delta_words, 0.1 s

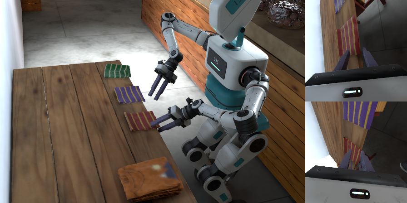R 60 991 1631, -45 68 -58, 71 67 23, 36. L 81 1061 1447, -74 64 21, 67 71 22, 52. Base. Camera 1864, 3 53 85, 100 -6 0

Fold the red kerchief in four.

R right 0 L left 3 up 3 near 1 tipaway 0 close 12 B500500500
